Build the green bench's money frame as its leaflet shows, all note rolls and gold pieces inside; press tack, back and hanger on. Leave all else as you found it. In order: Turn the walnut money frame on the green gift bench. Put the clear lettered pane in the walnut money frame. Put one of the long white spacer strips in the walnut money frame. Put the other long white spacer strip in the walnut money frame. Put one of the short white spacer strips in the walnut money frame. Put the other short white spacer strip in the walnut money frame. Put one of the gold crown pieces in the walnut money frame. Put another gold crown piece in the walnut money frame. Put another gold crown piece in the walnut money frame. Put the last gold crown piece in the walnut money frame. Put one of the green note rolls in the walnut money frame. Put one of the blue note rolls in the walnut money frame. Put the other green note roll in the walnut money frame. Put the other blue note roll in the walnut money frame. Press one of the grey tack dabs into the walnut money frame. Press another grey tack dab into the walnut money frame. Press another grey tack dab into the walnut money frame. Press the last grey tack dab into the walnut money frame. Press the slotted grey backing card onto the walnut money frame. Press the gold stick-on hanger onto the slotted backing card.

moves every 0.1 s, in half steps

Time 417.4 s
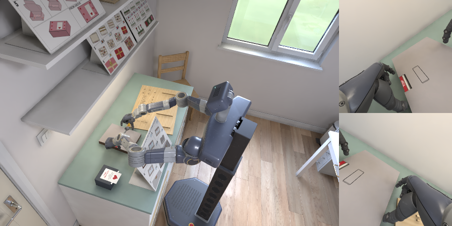C545 R444840554495599489406499534058t518497625i516596625m506543574r490540566l479539560e547768565 L425839503503599512594501465057t517503624i515404625m506457575r490460566l478460559e478751424

R503490501t497500500
L503496501
hold
hold
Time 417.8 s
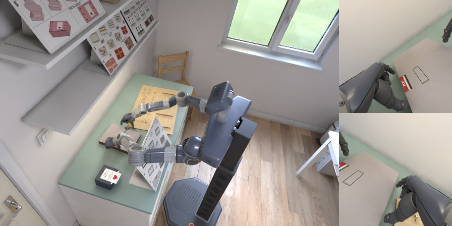C545 R444839554495599489406499534058t515497625i515596626m506543574r490540566l479539560e547768565 L425839503503599512594501465058t515503625i516404625m506457575r490460566l478460559e478750425

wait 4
R504500500 L503500501
R503504503 L503504501
R504506505 L503506503
R504506505 L503508503
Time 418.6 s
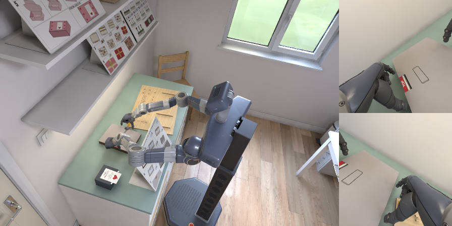C545 R444840554495599489406499534058t515497625i515596626m506543574r490540566l479539560e547768565 L425840503503599512594501465058t515503625i516404625m506457575r490460566l478460559e478750425

R503508503 L503508501
R504508500 L503508501
R503504497 L505504502
R502500495 L506500504
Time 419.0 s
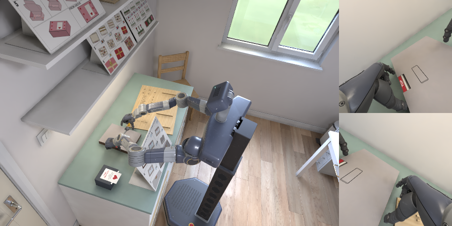C545 R444841555495599489406499534058t515497625i515596626m506543574r490540566l479539560e547769564 L425842503503599512594501465058t515503625i516404625m506457575r490460566l478460559e478752426

R502498493 L505498507
R502498493 L505498507
R502498493 L505498507
R502498493 L507498506
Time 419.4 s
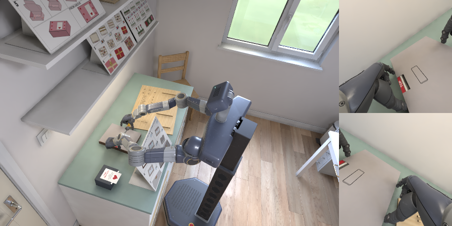C545 R444841553495599489406499534058t514497625i515596626m506543574r490540566l479539560e546769563 L426842504503599512594501465058t514503624i515404625m506457575r490460566l478460559e478752426

L505498507t501499500
R500500496t502500500 Lt502499500
R499500496 L502500506
Rt503500500 Lt503499500
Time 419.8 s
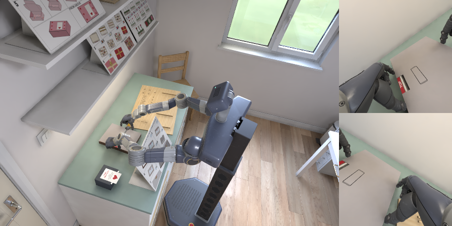C545 R443841553495599489406499534058t513497624i514596626m506543574r490540566l479539560e546770563 L425842505503599511594501466058t513503624i515404625m506457575r490460566l478460559e478752427

L502498506
R501500497t504501500 L501498504t504499500
R503500503 L501498497
R507498508t504502500 L501498491t504499501
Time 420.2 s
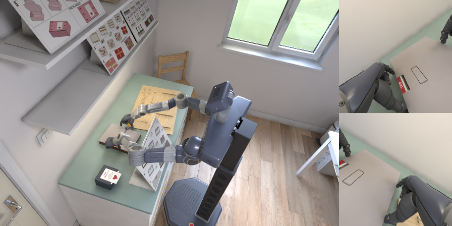C545 R443842554495599489406499534058t515497624i515596626m506543574r490540566l479539560e546770562 L425842505503599511594501465058t514503624i515404625m506457575r490460566l478460559e478752427

R507492508i501501499 L502492493
R506486504i500501500 L501486497
R504484500t499500500e501498502 L502484499t499500500e500488504
R504484500t498499500e496490501 L504486499t498500500
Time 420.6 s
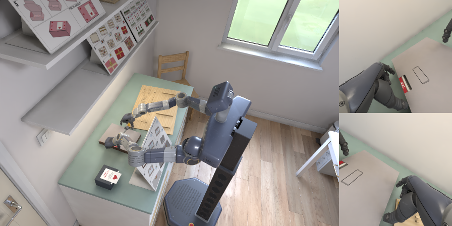C545 R443840555495599489406499534057t517498624i515597625m506543574r490540566l479539560e547769564 L425840504503599512594501465057t517502625i516404625m506457575r490460566l478460559e478751426

Ri500499500
L502496499
Rt499500500
R504498499
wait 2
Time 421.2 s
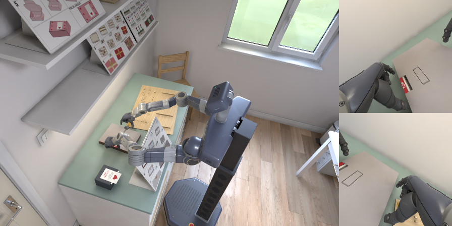C545 R443838555495599489406499534058t515497624i515596625m506543574r490540566l479539560e547768565 L425839504503599512594501465057t515502625i516404625m506457575r490460566l478460559e478750426

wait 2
R501500491 L507498506
R498500484 L509498514
R498500477 L512500519
R499500479 L510502520
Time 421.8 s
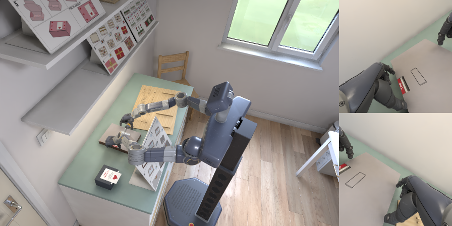C545 R442839552495599489406499534058t515497624i515596625m506543574r490540566l479539560e546768563 L426839506503599512594501465057t515502625i516404625m506457575r490460566l478460559e478750427

R499506485 L507504512
R502510495 L506508504
R504510499 L504512500
R504510500 L503512501
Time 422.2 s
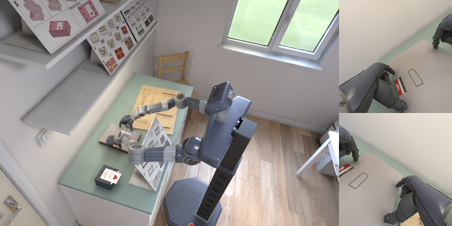C545 R442840550495599489406499534058t515497624i515596625m506543574r490540566l479539560e545769561 L426840508503599512594501465058t515503625i516404625m506457575r490460566l478460559e477752429

R504514500 L504516500
R504518500 L504520499
R504524500 L504524499
R504528500 L504528499
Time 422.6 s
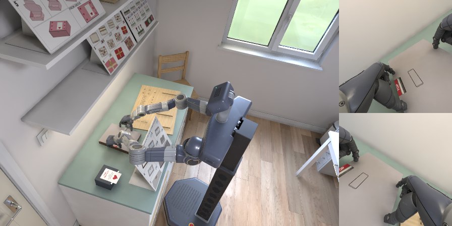C545 R442840550495599488406499534058t515497624i515596625m506543574r490540566l479539560e544769560 L426840508504599512594500465058t515503624i516404625m506457575r490460566l478460559e477753429

Lt501499500
L506528498i499500500
hold
hold
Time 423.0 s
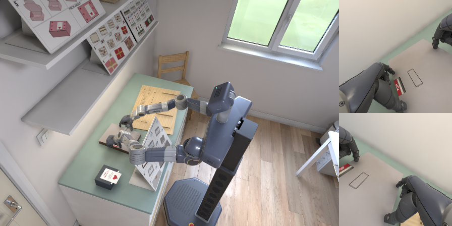C545 R442840550496599488406500534058t515497624i515596625m506543574r490540566l479539560e544770559 L426840508504599512594500465058t514503624i515403625m506457575r490460566l478460559e477753430

L503528497t502499500
hold
Rt499500501
Lt503498500
Lt503498501
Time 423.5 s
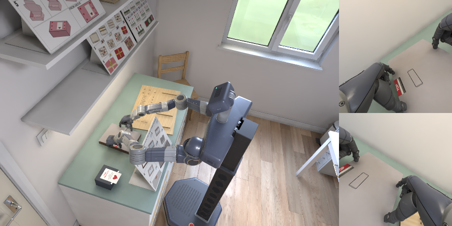C545 R442840550496599488406500534057t515498625i515596625m506543574r490540566l479539560e544770559 L426840508504599512594500465059t514503624i515403625m506457575r490460566l478460559e477753430

Rt499499500 Li500501500
Lt503498501
R504528500
Ri499500500 Lt504497501
hold
Rt499498499 Li500501500
R504528500 Lt504497501
hold
Rt500499499 Lt504496501
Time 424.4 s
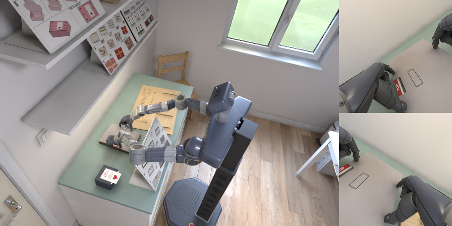C545 R442840550496599488406500534058t515497624i514596625m506543574r490540566l479539560e544770559 L426840508504599512594500465058t514503624i515403625m506457575r490460566l478460559e477753430

Ri501500500
Rt500499500
hold
Li500502501
hold
